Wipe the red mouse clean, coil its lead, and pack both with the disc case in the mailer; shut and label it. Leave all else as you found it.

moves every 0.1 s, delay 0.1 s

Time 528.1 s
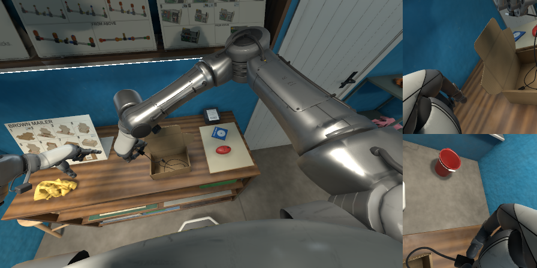C552 R435623321502593536437529428002t518538622i519564624m507549567r489547560e530539342 L378633314507599512450514415073t509510633i516388634m506453580r489457571e345537218 E490552

R493523507498522504500
R494522509498522504500
R495520510498521503500
R497520510498520503500
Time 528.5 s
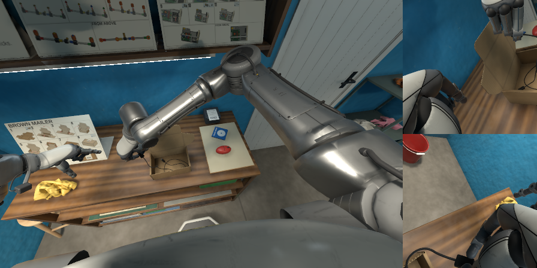C552 R432632324509595531416524452002t518538622i519564624m507549567r489547560e529548342 L378633314507599512450514415073t509510633i516388634m506453580r489457571e345536218 E490552

R498515508499516503500
R499507503
R501501500t502510496i501491496
Rt502508496i501492496
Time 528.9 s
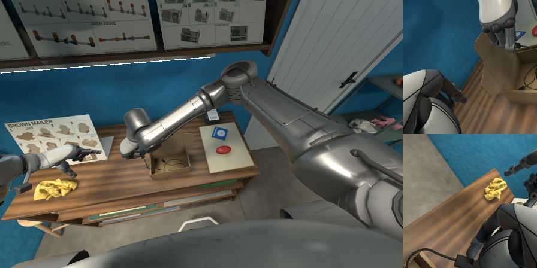C552 R431637327512596527408521467002t518538622i519564624m507549567r489547560e530558342 L378633314507599512450514415073t509510633i516388634m506453580r489457571e345536218 E490552

Rt502505498i501496498
Rt502505498
Rt502505498m500500501
Rt502505498
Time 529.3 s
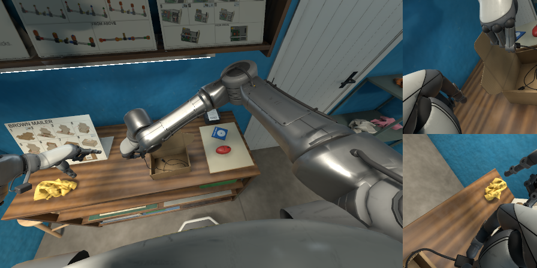C552 R431637327511595528408521467002t518537622i519564624m507549567r489547560e530558342 L378633314507599512450514415073t509510633i516388634m506453580r489457571e345536218 E490552

hold
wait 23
R502503505498510502500
R502506512495520504500
R503508515494525505500t502506498i500495498r500499501
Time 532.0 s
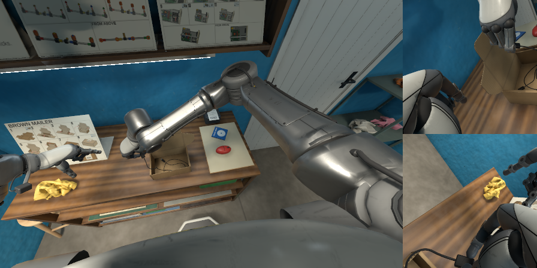C552 R431638328512596526406519472002t518538622i519564624m507549568r489547560e531559342 L378633314507599512450514415073t509510633i516388634m506453580r489457571e345536219 E490552

R504508516495526506500t502507498i501494498
R504509516495528507500t502508497i501493497
R505510516495528508500t502509496i501492496r500501499
R508511514496527508500t502510496i501491496m500500499
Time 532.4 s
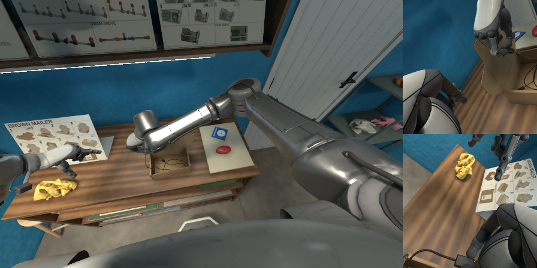C552 R432642334511599512401510509002t518538622i519564624m507549568r489546561e537572341 L378633314507599512450514415073t509510633i516388634m506453580r489457571e345536218 E490552

R512513513496526509500t503511495i502489495e519535490
R515515512496526509500
R516516511496525510500
R516516510497525510500
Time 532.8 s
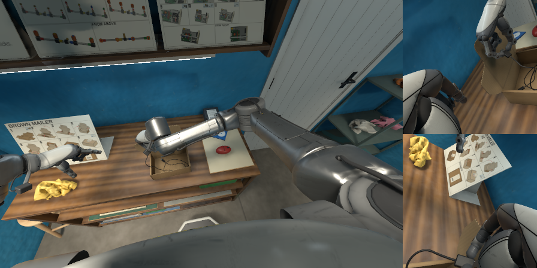C552 R435648340502600502411501546002t518538622i519564624m507549568r489547560e546588337 L378633314507599512450514415073t509510633i516388634m506453580r489457571e345537218 E490552

R516516509498524510500
R516516507499524509500
R517517506500523509500
R518517505501522507500e510530476
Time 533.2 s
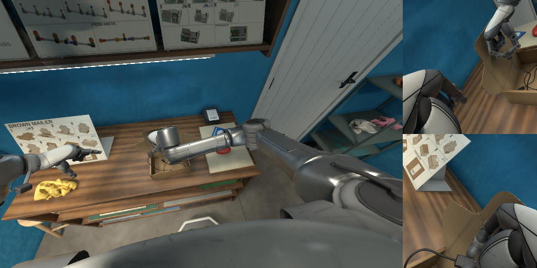C552 R441655344488599500434492575002t518537622i519564624m507549567r489547560e554605328 L378633314507599512450514415073t509510633i516388634m506453580r489457571e344537218 E490552

R519516504501521506500e508526478
R518515503501520505500e505524478
R517515502501519505500e503523478
R516514502502518505500
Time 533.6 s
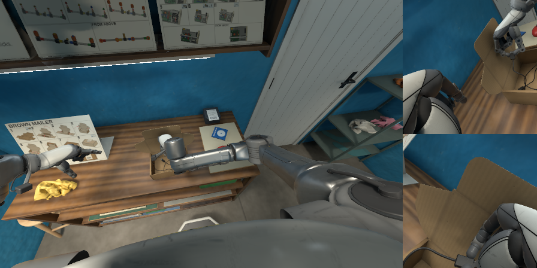C552 R448662347479598505461487591002t518537622i519564624m507549567r489547560e558617318 L378633314507599512450514415073t509510633i516388634m506453580r489457571e344537219 E490552

R515513502502516504500
R510508501502510502500
R504502500501504501500
Rt502510497i502491496
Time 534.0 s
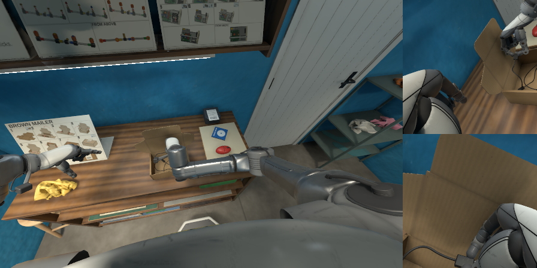C552 R454667348475596512483483597002t518537622i519564624m507549567r489547560e560624310 L378633314507599512450514415073t509510633i516388634m506453580r489457571e344537219 E490552

Rt502506498i501494498
Rt502505498i501496498
Rm500500501
Rt502505498r500499501
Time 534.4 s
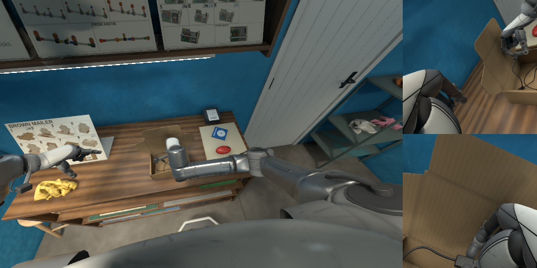C552 R454667349475596513484483597002t518538622i519564624m507549567r489547560e559624309 L378633314507599512450514415073t509510633i516388634m506453580r489457571e345537219 E490552

hold
hold
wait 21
R504509500500503500500
R507519500501507500500
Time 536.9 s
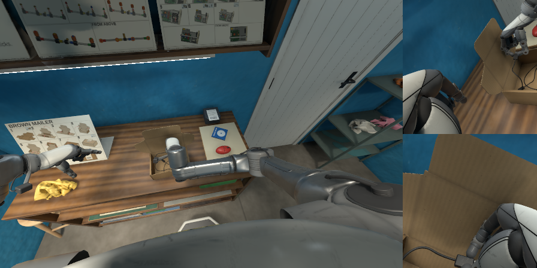C552 R454667349475596513484483597002t518538622i519564624m507549568r489546561e559624310 L378633314507599512450514415073t509510633i516388634m506453580r489457571e345537219 E490552

R508523500501509500500e494510488
R508523501501509500500e493508489
R507524501501508500500e492508488
R505524500501508500500e491508488
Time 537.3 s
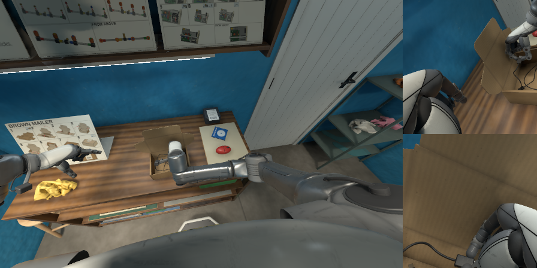C552 R456676349477596516495482598002t518538622i519564624m507549568r489546561e558628305 L378633314507599512450514415073t509510633i516388634m506453580r489457571e345537219 E490552

R504523499501507501500
R502521499502505501500
R502520499501504501500
R501520499501504501500
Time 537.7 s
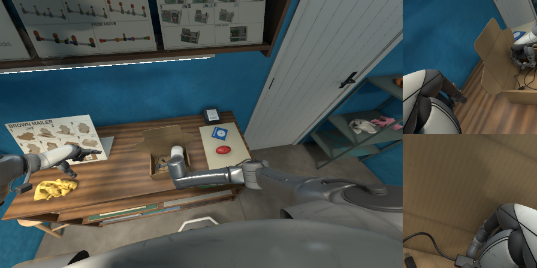C552 R458686350478595520505481598002t518538622i519564624m507549568r489546561e554632299 L378633314507599512450514415073t509510633i516388634m506453580r489457571e345537219 E490552

R501518499501504501500
R501517498501503500500e491502495
R501510498
R501502499500501500500
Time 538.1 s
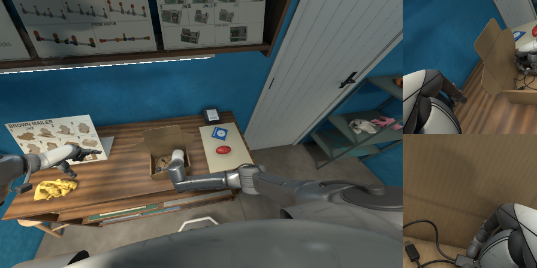C552 R458695350478595522510480597002t518538622i519564624m507549568r489546561e551634296 L378633314507599512450514415073t509510633i516388634m506453580r489457571e345537219 E490552

hold
hold
hold
Rt501503499i500497499
Rt500501500i500499500
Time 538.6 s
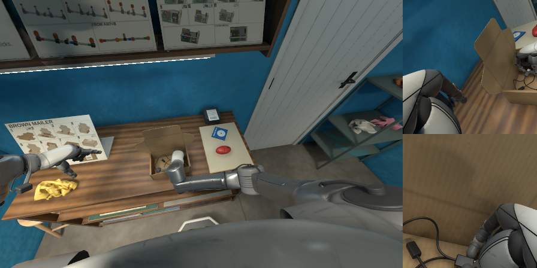C552 R458696350479595522511480597002t518538622i519564624m507549568r489546561e550634296 L378633314507599512450514415073t509510633i516388634m506453580r489457571e345537219 E490552

Rt500499500i500501500
hold
Rt500498500i500502500
Ri500502500
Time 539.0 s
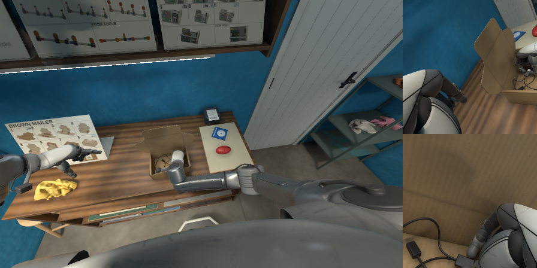C552 R458696350479595522511480597004t517537622i519565624m507549568r489546561e550634296 L378633314507599512450514415073t509510633i516388634m506453580r489457571e345537219 E490552

Rt499495500i499505500m500499505r500498504
Rt499492500i499508500m500498508r500499506
Rm500498508r500499506
Ri499504500m500500506r500499506
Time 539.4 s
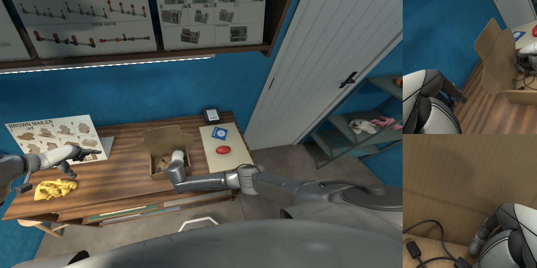C552 R458696350479595522511480597012t516531622i518572624m507547574r489545566e550634296 L378633314507599512450514415073t509510633i516388634m506453580r489457571e345537219 E490552

Rm500500504
Rr500499503
hold
Rm500500501
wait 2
R501491499
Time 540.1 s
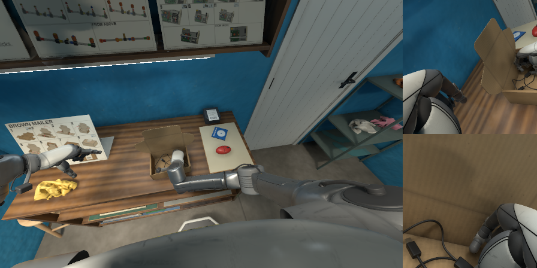C552 R458696350479595522511480597016t516528622i517574624m507547580r489543571e550634296 L378633314507599512450514415073t509510633i516388634m506453580r489457571e345537219 E490552

R502473498
R503458496e509495509
R504451493e509494511
R508450491e510495510
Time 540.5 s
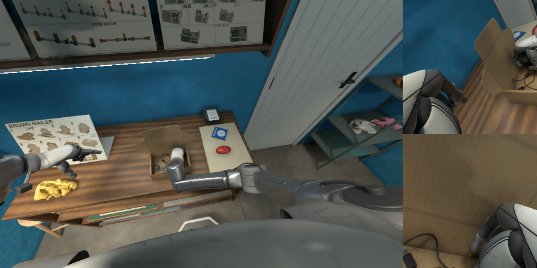C552 R458686349478595522511480597016t516528622i517574624m507547580r489543571e553633297 L378633314507599512450514415073t509510633i516388634m506453580r489457571e345537219 E490552

R513449489500499499500e513495509
R522453489498496496500e519493510
R533461489497493493500e527490512
R541469489496491491500e534487513
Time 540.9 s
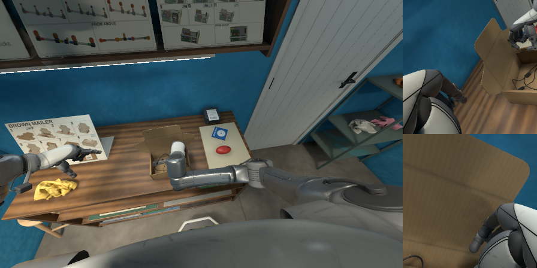C552 R464665345479596521508481598016t516528622i517574624m507547580r489543571e560631301 L378633314507599512450514415073t509510633i516388634m506453580r489457571e345537219 E490552

R544472491496489490500e537484514
R545476496496489491500e540481514
R546483505497489493500e546478512
R546489513497488494500e549474510
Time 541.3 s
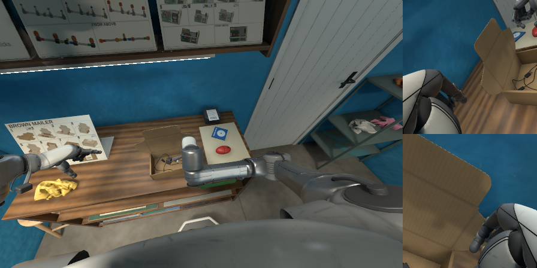C552 R481653341489598513491486599016t516528622i517574624m507547580r489543571e576625306 L378633314507599512450514415073t509510633i516388634m506453580r489457571e344537219 E490552

R545491516498489495500e550471507
R543492515498489496500e547469504
R542492514499490496500e545467502
R533493510499492497500
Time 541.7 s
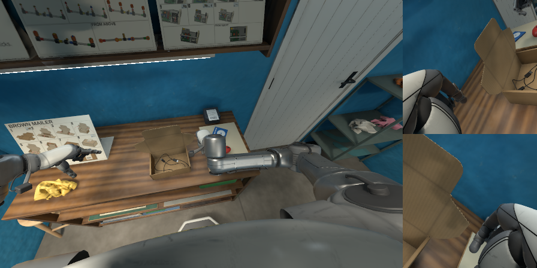C552 R500650347495599509474490596016t516528622i517574624m507547580r489543571e598613309 L377633314507599512450514415073t509510633i516388634m506453580r489457571e344537219 E490552

R517495505
R505498501
hold
hold
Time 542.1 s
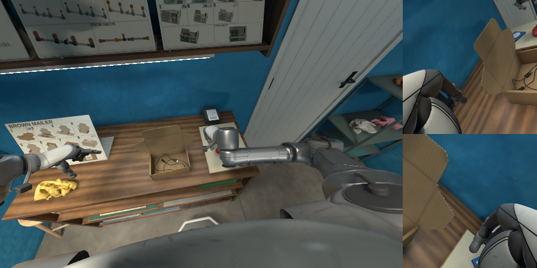C552 R508648350497600508467492594016t516528622i517574624m507547580r489543571e607605308 L377633314507599512450514415073t509510633i516388634m506453580r489457571e344537219 E490552

hold
hold
hold
R502500498
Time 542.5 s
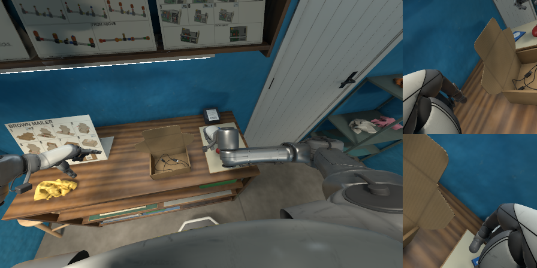C552 R509648350497600508467492594016t516528622i517574624m507547580r489543571e607605308 L377633314507599512450514415073t509510633i516388634m506453580r489457571e344537219 E490552

hold
R501500499
hold
R501499499500499500500
hold
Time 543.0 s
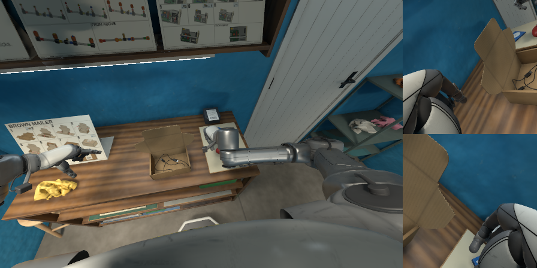C552 R509648350497600508467492594016t516528622i517574624m507547580r489543571e607606308 L377633314507599512450514415073t509510633i516388634m506453580r489457571e344537219 E490552

hold
hold
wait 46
R483506495502486498500i500499500
R464512491503471496500t501504500i501495500
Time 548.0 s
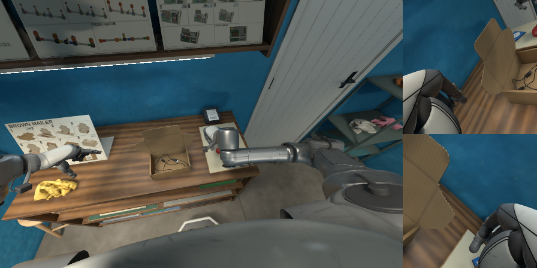C552 R508648349497600508464492593016t516528622i517574624m507547580r489543571e607605308 L377633314507599512450514415073t509510633i516388634m506453580r489457571e344537219 E490552

R455514490503465496500t501505500
R455515490503465496500i501495500e477488525
R456515490502465496500t501505500i501495500e474484528
R457514490502465497500t501505500i500495500e470482529
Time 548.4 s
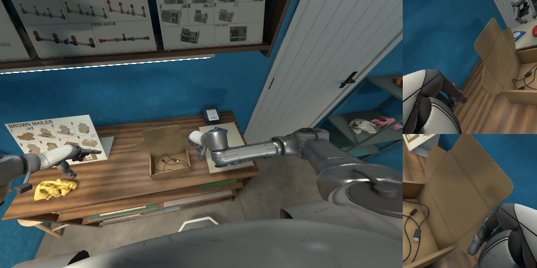C552 R489655346500599512423493564009t517532622i518569624m507547580r489543571e599603317 L377633314507599512450514415073t509510633i516388634m506453580r489457571e344537219 E490552

R457513489502465497500i500495500
R457514489503464497500t501504500i500495500
R457515490503464497500t501504500i501495500
R460517490502466497500t501504500i501494500
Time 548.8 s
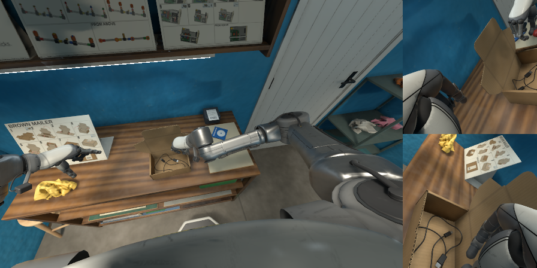C552 R470662342499599516401497517001t518538622i519563624m507547580r489543571e584595329 L377633314507599512450514415073t509510633i516388634m506453580r489457571e344537218 E490552

R468523493501477498500t501504500i501494499
R477530496500488499500t500504500i500495499
R485536496500495500500t501504501i500497500
R490539497t500501500i499500500
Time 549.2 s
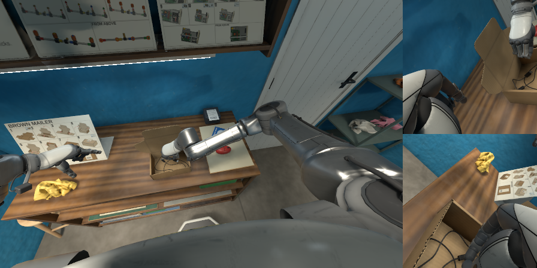C552 R458673339498599517401501487000t518542622i520557624m507547580r489543571e566589336 L378633314507599512450514415073t509510633i516388634m506453580r489457571e345537218 E490552

R493539498t500503499i501496498m500500499
R494535499t500504498i501495498m500500497r500501498
R497529499t501508497i502492496r500500497
R500524499t500503499i500496499m500500496r500500497
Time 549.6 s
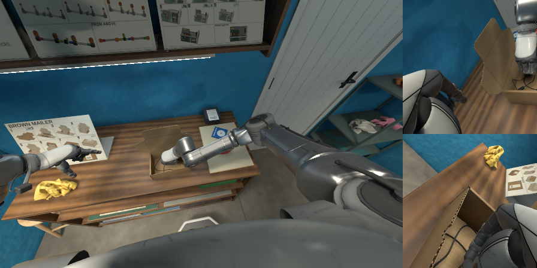C552 R454690339498599516401500487000t518543622i520556624m507547578r489544570e558600331 L378633314507599512450514415073t509510633i516388634m506453580r489457571e344537218 E490552

R501521499t500503499m500500497r500500497
R501519500i500497498m500500497r500501497
R500511505i501497498m500501498
R499504510
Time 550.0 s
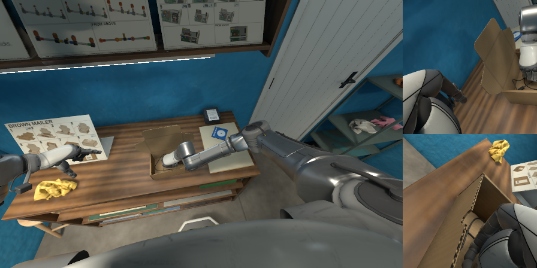C552 R454699339498599517401500487000t518543622i520555624m507547574r489544566e556606327 L378633314507599512450514415073t509510633i516388634m506453580r489457571e344537218 E490552

R499500514
R499499514t500502499
R499498514t501504498i501496498
R499497510t502509496i502491495m500500499r500500499
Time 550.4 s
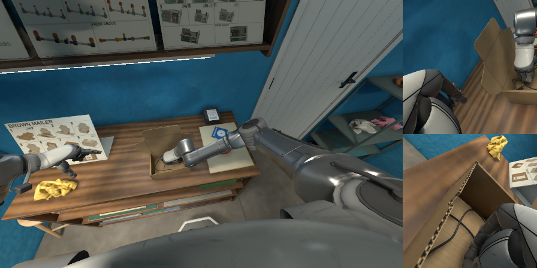C552 R453699345498599517401500487000t518543622i520556624m507548574r489545565e553603329 L378633314507599512450514415073t509510633i516388634m506453580r489457571e345537218 E490552

R501491501t503512495i502489493m500500497r500501498e497490506
R503482491t501512495i501488493r500501497e507491506
R505467489t501511496m500500497r500501497
R506455491t501511496i502489494m500501497r500501497
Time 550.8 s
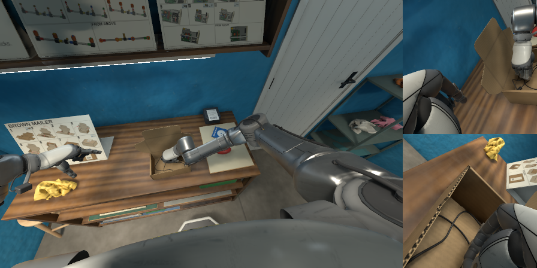C552 R453694345498599517401500487000t519544622i521555623m507548571r489545563e553600331 L378633314507599512450514415073t509510633i516388634m506453580r489457571e345537218 E490552

R507450493t501511496
R509452494t501505498i501495497m500501497r500501497
R518460498t500501499i500499499m500500499r500501499
R529467503m500499502r500499502
